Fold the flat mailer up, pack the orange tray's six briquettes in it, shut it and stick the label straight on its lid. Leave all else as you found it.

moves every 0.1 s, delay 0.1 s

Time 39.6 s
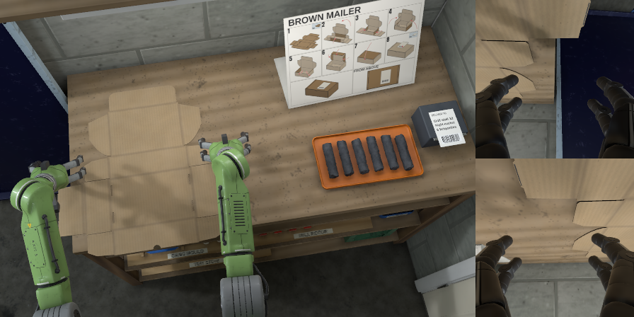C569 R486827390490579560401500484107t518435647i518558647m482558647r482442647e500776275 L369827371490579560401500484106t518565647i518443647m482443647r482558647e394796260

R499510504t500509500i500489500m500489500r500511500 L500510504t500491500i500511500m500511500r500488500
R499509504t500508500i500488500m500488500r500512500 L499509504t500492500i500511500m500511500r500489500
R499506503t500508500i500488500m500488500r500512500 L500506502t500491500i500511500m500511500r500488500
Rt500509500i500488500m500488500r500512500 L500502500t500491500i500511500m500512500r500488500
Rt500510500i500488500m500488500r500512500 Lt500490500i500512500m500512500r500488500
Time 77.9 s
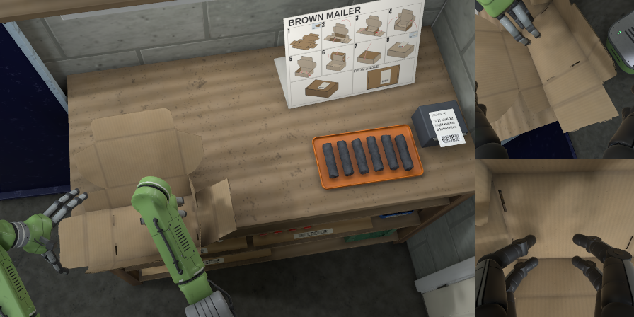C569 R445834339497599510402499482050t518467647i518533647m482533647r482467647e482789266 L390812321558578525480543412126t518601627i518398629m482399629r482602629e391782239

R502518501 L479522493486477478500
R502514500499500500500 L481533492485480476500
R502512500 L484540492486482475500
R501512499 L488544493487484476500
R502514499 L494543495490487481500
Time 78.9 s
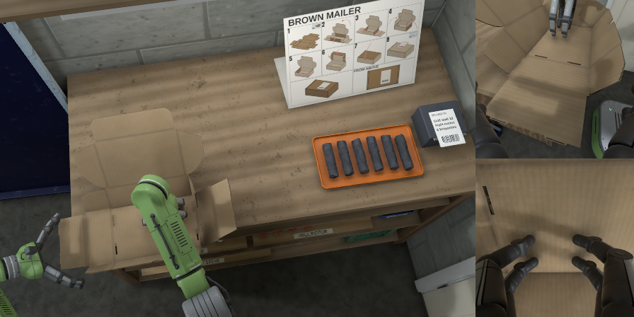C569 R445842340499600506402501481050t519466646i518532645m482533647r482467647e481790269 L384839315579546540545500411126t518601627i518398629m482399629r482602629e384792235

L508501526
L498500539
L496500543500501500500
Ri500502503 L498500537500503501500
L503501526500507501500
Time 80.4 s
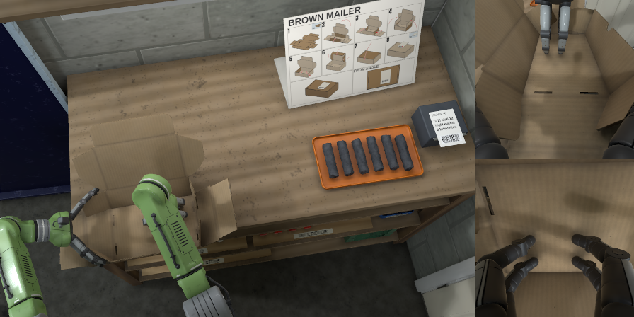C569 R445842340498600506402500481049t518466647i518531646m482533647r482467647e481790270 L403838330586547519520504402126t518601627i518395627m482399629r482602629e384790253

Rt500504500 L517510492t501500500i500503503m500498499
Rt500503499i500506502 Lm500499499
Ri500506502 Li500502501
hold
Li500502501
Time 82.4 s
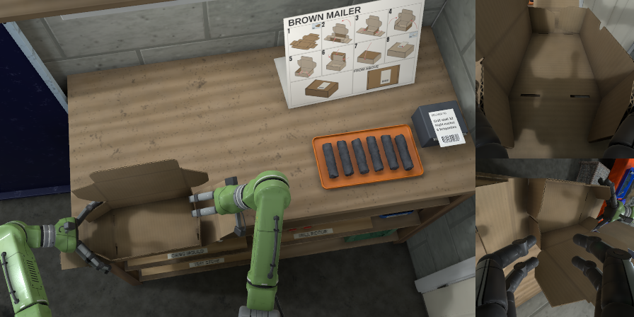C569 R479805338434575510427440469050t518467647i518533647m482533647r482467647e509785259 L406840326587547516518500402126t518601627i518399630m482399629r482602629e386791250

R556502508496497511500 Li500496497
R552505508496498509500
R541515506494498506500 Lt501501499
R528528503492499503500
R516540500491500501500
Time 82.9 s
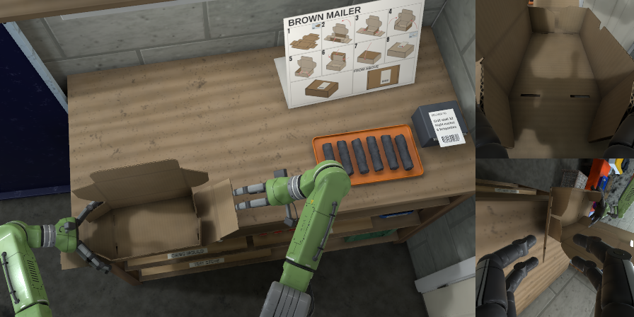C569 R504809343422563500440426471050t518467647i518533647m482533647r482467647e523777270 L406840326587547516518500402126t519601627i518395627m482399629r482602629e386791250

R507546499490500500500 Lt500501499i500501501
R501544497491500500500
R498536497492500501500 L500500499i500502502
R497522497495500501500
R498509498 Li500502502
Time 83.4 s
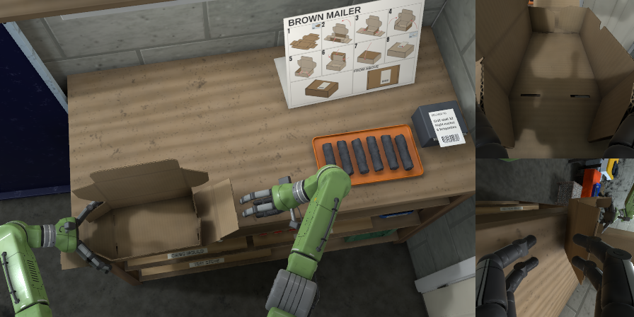C569 R507829342420560489442420483050t518467647i518533647m482533647r482467647e527781277 L406840326587547516518500402126t519601627i518396627m482399629r482602629e386791250

Li500502501
Li500502501
Lt499501499i500502501
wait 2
R500499498 Lt500501498i500499498
Li500498498
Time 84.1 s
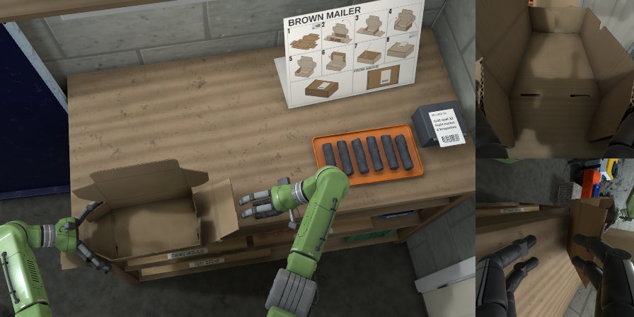C569 R506831342421560489442420484050t518467647i518533647m482533647r482467647e527782278 L406840326587547516518500402126t518601627i518400630m482399629r482602629e386791250

hold
Lt500503497i500495496
Lt500504497i500495496
L499499499i500495496
L497498499t500505496i500495496
L495497498
L494497498
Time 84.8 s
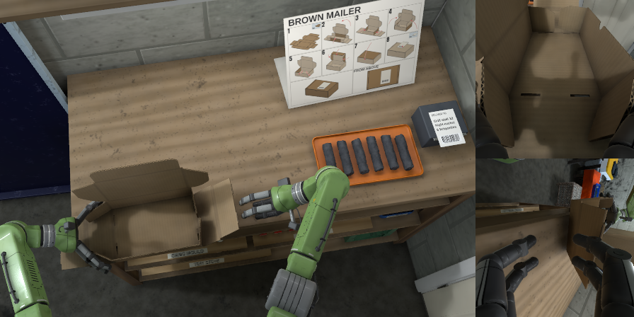C569 R507831342421560489442420484050t518467647i518533647m482533647r482467647e527782277 L405840326587547516518500402126t518600628i518398628m482399629r482602629e386791250

L494499498
L494499498
L495499498t500503497i500499499
Lt500502498
Lt500501498i500501500
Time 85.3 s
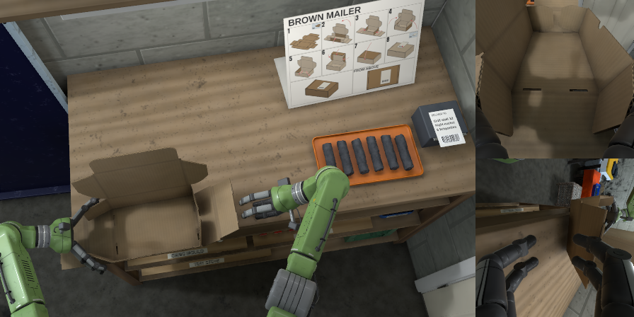C569 R507831342421560489442420484050t518467647i518533647m482533647r482467647e527782277 L403839326587547516518500402126t518600628i518396627m482399629r482602629e384790250

Lt500501499i500501501
hold
hold
R490500497499500500500
R480500495497500500500
R474495495496500502500
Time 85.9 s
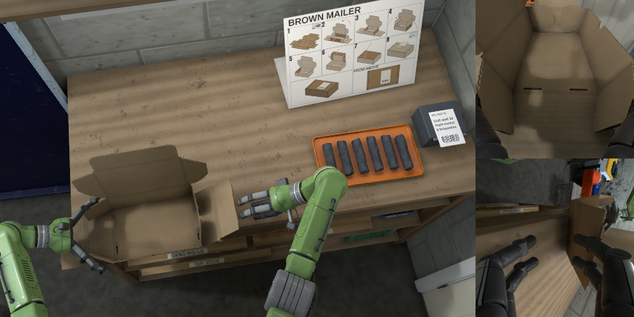C569 R504831341421560488442420485050t518467647i518533647m482533647r482467647e527782277 L402839326587547516518500402126t518601627i518397628m482399629r482602629e384790250

R473487497495500505500 Li500501501
R470482497496500507500
R468481496497500507500
R467484494498500507500 Li500501501
R467487493498500508500
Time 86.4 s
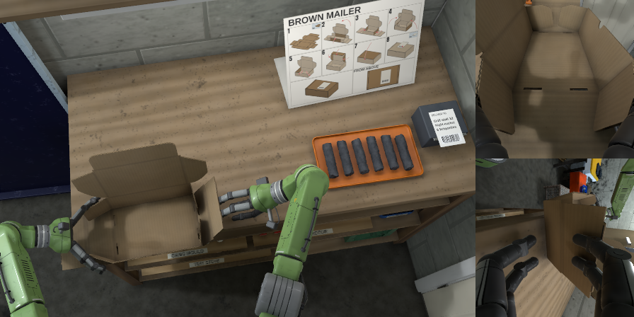C569 R489824339416552485449414491049t518467647i518533647m482533647r482467647e521781276 L402839326587547516518500402126t518601627i518397628m482399629r482602629e384790250

R468494494498500508500 Li500502501
R470500496498499508500
R473503497499500508500 L500500499i500501500
R477504498499500507500i500501500
R487503498
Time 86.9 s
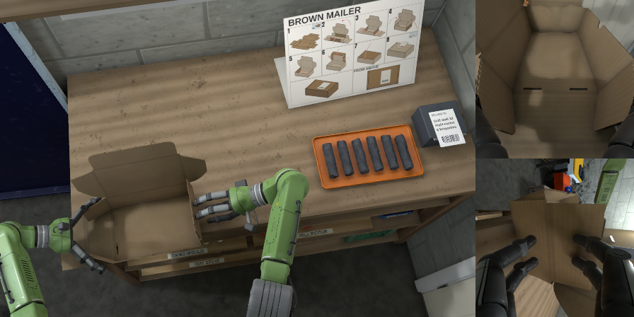C569 R473822337410540483461408493049t518467647i518532647m482533647r482467647e515784273 L402839326587547516518500402126t518601627i518400630m482399629r482602629e384790250

R495501498 Li500497498
Lt501500500i500497497
Li500497497
Li500498498
L501499499t500497502i500499499m500503502r500497502
R499499500 L503499499t499491507m500510506r500490506
R498499500 L505498500t499488510m500513509r500487509
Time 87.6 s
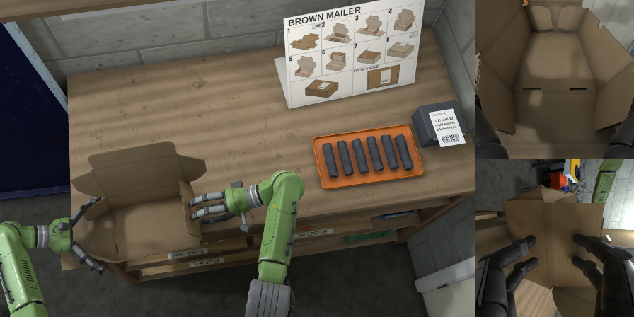C569 R471823337409537483463407493050t518467647i518533646m482533647r482467647e514785273 L402839326587547516518500402126t519601627i518400630m482399630r482601629e384790250

L505498500t500501500i500499500m500512508r500487509
R498500499i500501501 L506498500t500499500i500508506m500504503r500496503
R498500500500499500500 L506499500t500502497i500510507
L506498500t500491506i500517509m500506502r500494502
R499499500 L505498500t500492506i500509504r500494502
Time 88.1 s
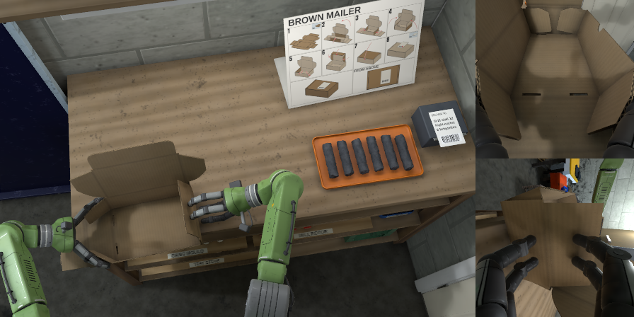C569 R470823338409537482463407493049t518467647i518532647m482533647r482467647e514785274 L405839326587547516518500402126t518595632i518404634m482411638r482589638e385790250

R498499500 L505498500t500492506
L504499500i500505502m500503501r500497501
R498499499i500503501 Li500505503m500502501
R498499500
hold
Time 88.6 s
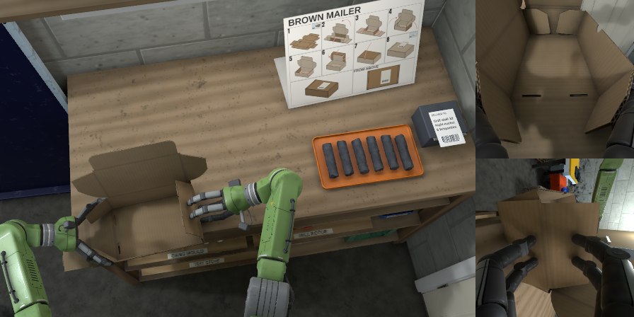C569 R470823338409537482463407493048t518467647i518531647m482533647r482467647e514785275 L406838327587547516518500402126t518590636i518409635m482418640r482582640e386790250

R499500499500499500500i500504500
R499500499
hold
hold
L502499499t500495503i500506504m500501501r500499501
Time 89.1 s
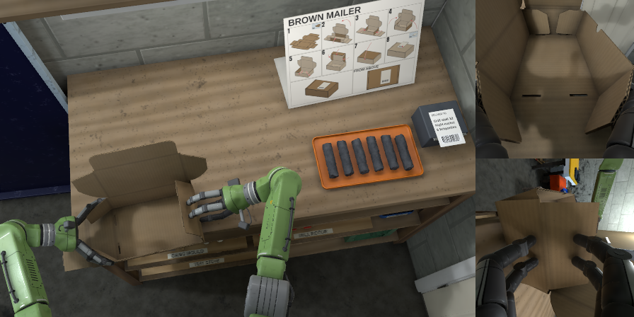C569 R470823338409537480464407493051t518467647i518534647m482533647r482467647e514784276 L406838327587547516518500402126t518590636i518409635m482419641r482582640e386790250

hold
L503500500
Rm500501500 Lt500494504i500507504m500501501r500498501
Ri500501500 L503501500
hold
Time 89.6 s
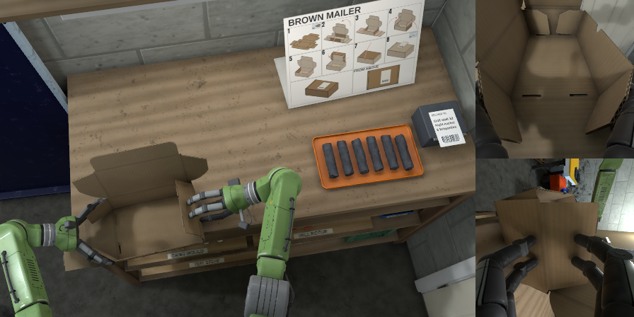C569 R470823338409537481464407493051t518467647i518534647m482532647r482467647e514784276 L407838327587547516518500402126t518590636i518410636m482420642r482581641e386790250

Ri500500501
Rr500501500 Lm500501500
Rm500502500
Rm500501500
Ri500499500 L503500499
Rm500499500
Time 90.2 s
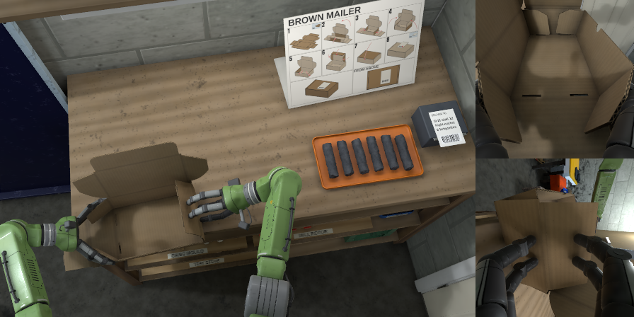C569 R470823338409537481464407493051t518467647i518534647m482534647r482466647e514784276 L407839327587547516518500402126t518590637i518410636m482421642r482580641e386791250

L504501500
Rr500502500 L504501500t501494503
L504501500
L504501500i499506503
Ri500499500 L504501500
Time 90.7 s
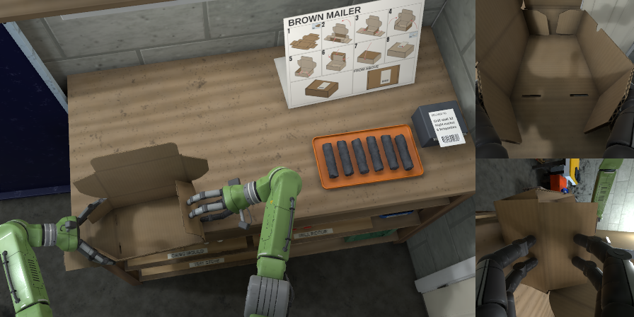C569 R470823338409537481463407493051t518467647i518534647m482533647r482466647e514784276 L407839327587547516518500402126t519589637i518410636m482421642r482580641e387791250

R498500498
Rr500503500
Rt501500499i500498499 Li499505503m500502501
hold
hold
R499501501501499497500i500498500r500504499 Lt500495503m500503502
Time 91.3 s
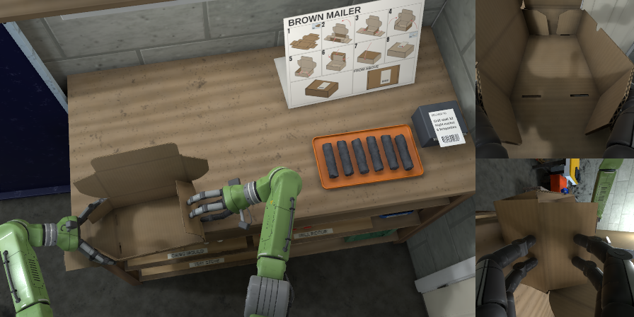C569 R470823338409538481463407493051t519467646i518534646m482533647r482466647e514784275 L407839327587547516518500402126t519589636i518410636m482421642r482580641e387791250

R500501504502498493500
R498502503503498488500t499500501
R496503500503499485500r500500501
R495503497503500483500r500498501 L502500499500500500500
R495503497504500483500i500499501 Lt500495503i500505503m500504501r500498501
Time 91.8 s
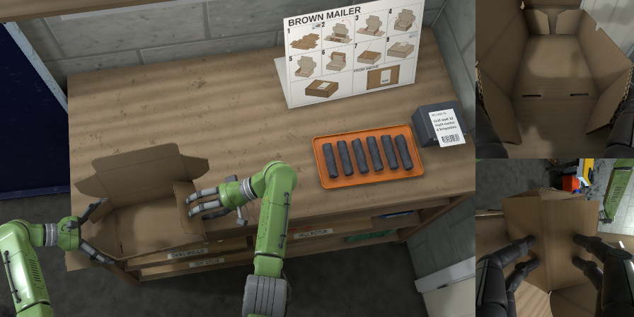C569 R469824340416551481451414489050t518467647i518533646m482534647r482469646e512783276 L408839327587547516518500402126t519589637i518410636m482421643r482580641e387791250

R494503497504500483500
R494504498504500483500
R495504498504500483500
R495504498504500483500
R496504498504499483500 Lt500496502i500505503
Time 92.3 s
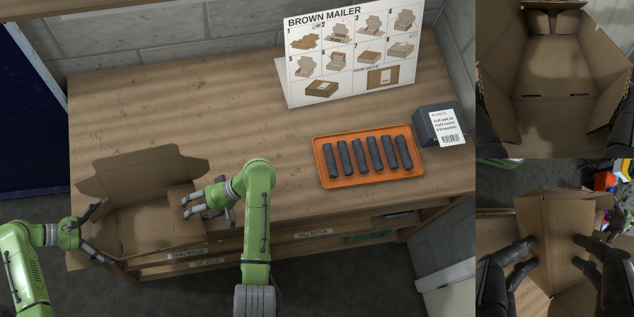C569 R467826339435574485428433484050t518467647i518533647m482533647r482467647e506784271 L408839327587546516518500402126t519589637i518411636m482422643r482578642e387791250

R497504498504500483500
R497504499504500483500
R497504499504500483500 Lt500490506i500511507m500510505r500493504
R497505498504500483500 L501500499
R497507498504500483500 Lm500507504
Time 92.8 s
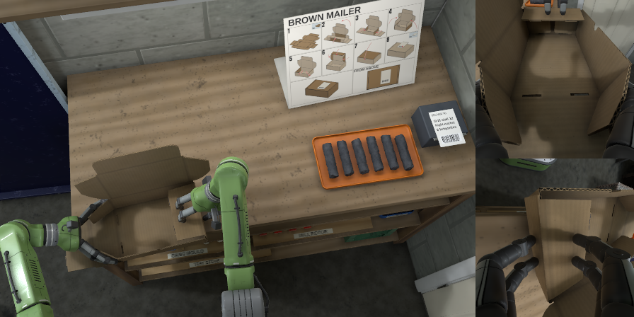C569 R466829339460591490411458480050t518467647i518533647m482533647r482467647e500784269 L408839327587546516518500402126t519587638i518413638m482423643r482578643e387791250

R496510498504500484500i500500499 Lt500495503i500506503m500503502r500497502
R495513498504500484500 Li500503502m500500501r500501500
R494514498504500484500 Lt499497502m500499500r500502500
R495513498503500486500t501501499 Li500502501r500502499
R496508498502500491500 Lt500498501i500502501m500499499r500502499
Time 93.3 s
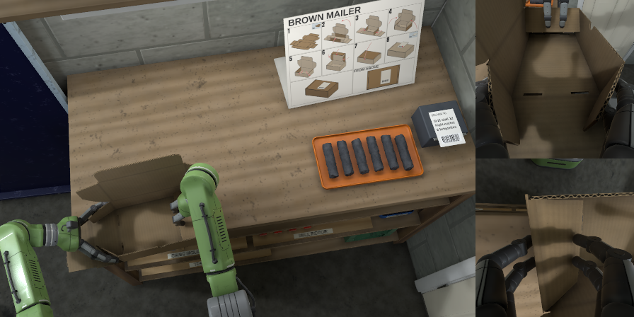C569 R465834339490599498403490478052t518465647i518533646m482533647r482465647e492786267 L408839327587546516518500402126t519583641i518417641m482423645r482576645e387791250

Ri500499500m500499500
R499502498t500507499i500494499m500493499r500508498 Lr500502499
Rt499512498i500487498m500486497r500516497 Lm500498499r500502499
Rt499517496i500480495m500479494r500524494
Ri500484496m500483496r500522495
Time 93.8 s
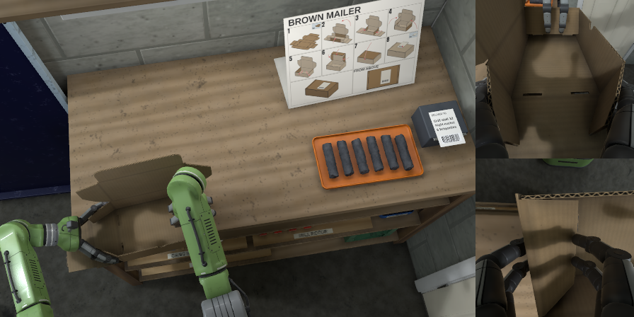C569 R465836338496600499403496478048t519466646i518529646m482530646r482466646e491787267 L408839327587547516518500402126t519584641i518416641m482422644r482578644e387791250

Rt500508499i500496500m500496500r500512498 Lt500496502
Rt500501500i500505502m500505502r500504499
Ri500507502 Lt500496502i500502501
R500502499499499501500t500512497i500491497m500490497r500519494 Lt500498501i500501501
R502504500499498501500t500526491i500471487m500471487r500536484 Lt500501500i500499500
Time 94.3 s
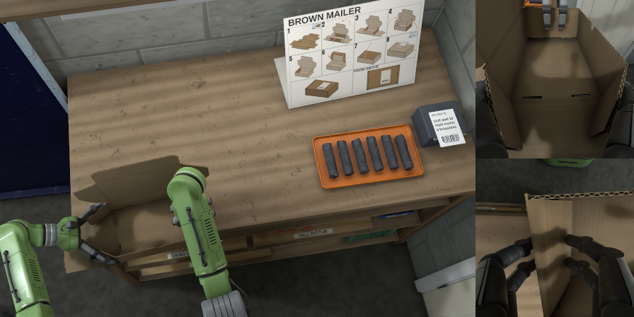C569 R464836338496600499403496478035t518471645i518522645m482523645r482472646e491787266 L408839327587546516518500402126t518586640i518416641m482421643r482580643e387791250

R503504499500498500500t500531487i500462480m500462480r500543477 Lt500501499i500499499m500499499r500501499
R503503498t500524489i500471484m500471484r500536480 Lt500501499i500499499m500498499r500502499
R504502498500499499500t500528487i500467482m500467482r500540477 Lt500501499i500498498m500498498r500502498
R504501498500499499500t500524488i500473485m500473485r500537479 Lt501502498i500496497m500495497r500505497
R504500499500500499500m500475487r500534480 Lt501503497i500493495m500491494r500508494
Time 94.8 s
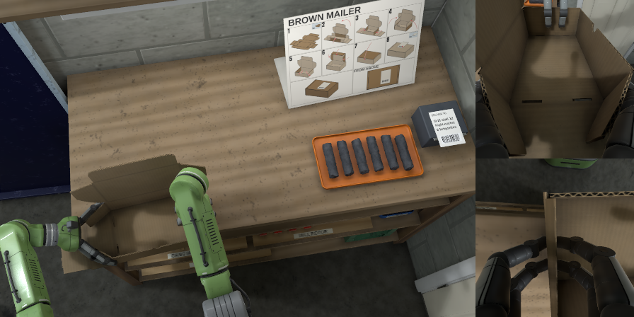C569 R466838339497600499403497476003t518487641i518506639m482506639r482487641e492788266 L408839327587547516518500402126t518591637i518412638m482418642r482583641e387791250

R504499498500500499500i500473485 Lt501502497i500493494
R504498498i500473484m500473485 Lt500500499
R504497499501499499500 Lt500498500i500499499r500502499
R503496500 Lt500498501i500502501m500499499
R501495499 Lt500499500i500501501m500501501
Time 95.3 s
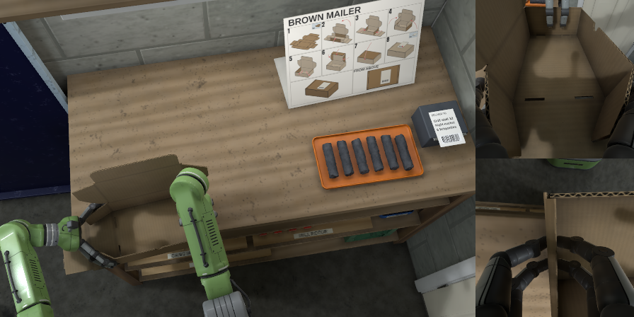C569 R468837338499600500403499475003t518488642i518507640m482507641r482488642e492788266 L408839327587547516518500402126t519592634i518407634m482410636r482591635e387791250

R501495499 Lt500497502i500506504m500507504r500494503
Rm500474484r500534477 Lt500496503i500509505m500510505r500492504
R501498499 Lr500492504
R500498499 Lt500496503m500506503r500495503
R500500499 Li500503502r500496502
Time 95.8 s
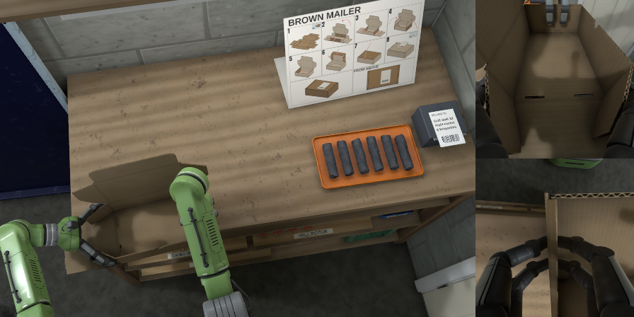C569 R468836338499600500403499475003t518488642i518507640m482507641r482488642e492787266 L408839327587547516518500402126t519590635i518415639m482418640r482585639e387791250

R500504499 Lm500502502
R500506499 Li500500501m500500501r500500501
R500506499 Lt500498502i500499500m500499500r500502500
R500504499500500500500 Lt500499501i500498499m500498499r500502499
Li500498499m500497499r500502499
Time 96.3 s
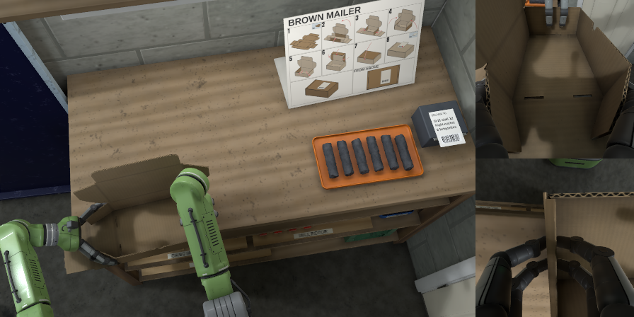C569 R468837339499600500403499475003t518488642i518507640m482507640r482488642e492788266 L408839327587547516518500402126t518589636i518416640m482420642r482583641e387791250

Lt501500500m500497498r500502498
Ri500474485m500475485 Lr500502499
Lm500498499r500502499
R500501498 Li500499499m500498499
R500498498 Lt499500500
R500497498
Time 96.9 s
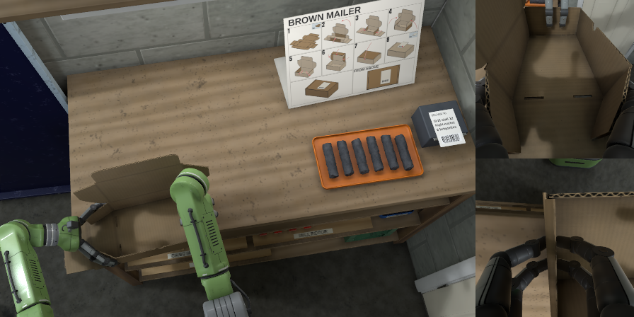C569 R468837338499600500403499476003t518488642i518507640m482507641r482488642e492788266 L408839327587547516518500402126t519590636i518414638m482415640r482586639e387791250

R501496499 Lr500501500
R501495499
Rr500535476 Li500499500
R500496499 Lt500499501
R500497499
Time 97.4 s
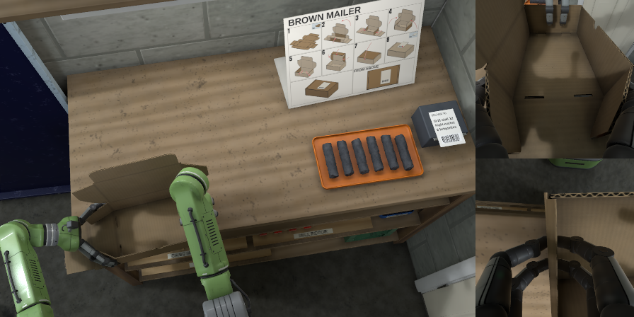C569 R468836338500600500403499475003t518488642i518507640m482507641r482488642e492787266 L408839327587547516518500402126t518591636i518412638m482415640r482588638e387791250

R500500499
R500504499
R500506499
R500506499
R501504499
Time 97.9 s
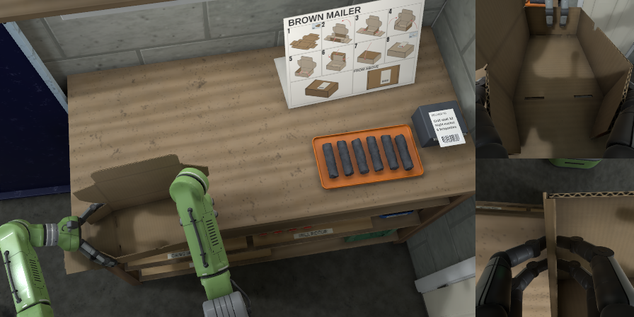C569 R468837338499600500403499476003t518488642i518507640m482507641r482488642e492787266 L408839327587547516518500402126t518591636i518412638m482415640r482588638e387791250

hold
hold
R501500498
R501498498
R501497499m500475486r500535475
R501495499
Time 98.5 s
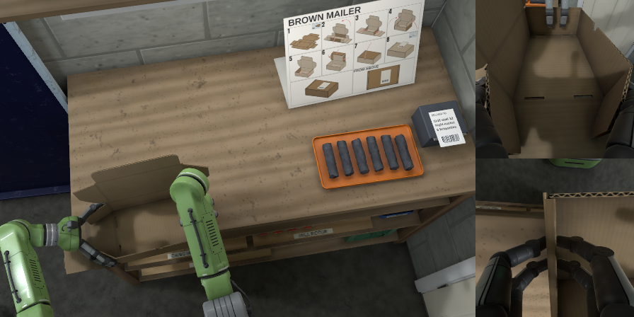C569 R468837338499600500403499476003t518488642i518507640m482507641r482488642e492788266 L408839327587547516518500402126t518591636i518412638m482415640r482588638e387791250

R501495499
R500496499
R500497499
hold
R500501499
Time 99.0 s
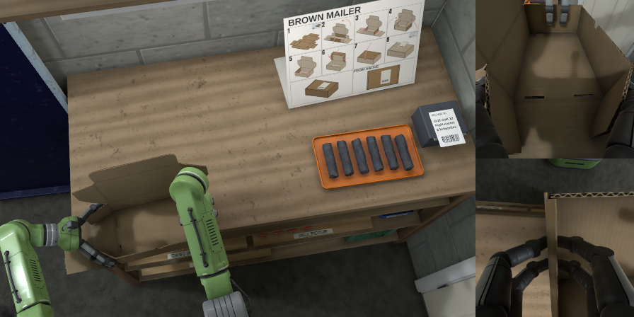C569 R468836338500600500403499476003t518488642i518507641m482507641r482488642e492787266 L408839327587547516518500402126t518591636i518412638m482415640r482588638e387791250

R500504499
R500506499
R501507498
hold
Rt501521488i500475486
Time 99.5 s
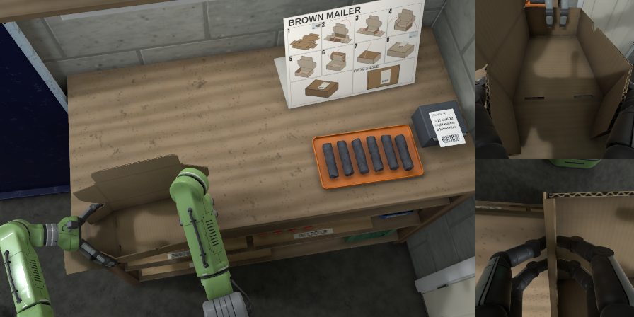C569 R468837338499600500403499476003t518488642i518507640m482507641r482488642e492788266 L408839327587547516518500402126t518591636i518412638m482415640r482588638e387791250

R501504499
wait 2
R501501498
R501498498
R501497499
R501495499
